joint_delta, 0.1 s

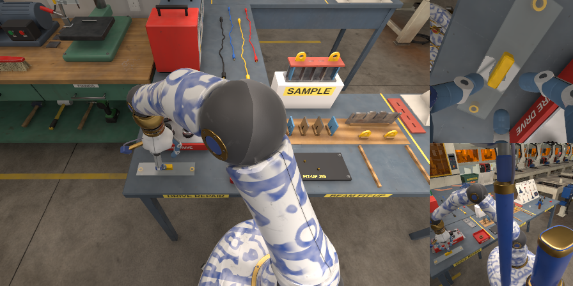R joints -54 29 -1 96 1 55 43, 349 387 935, 0 0 -100, 99 17 0, 42, tips 0 -29 146, 25 14 147, -25 15 146. Torso joints 507. Base. Camera 13 163 1522, 58 10 -81, 17 -99 0

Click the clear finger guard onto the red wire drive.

R499504500500500496502499t500500500i500500499m501500500
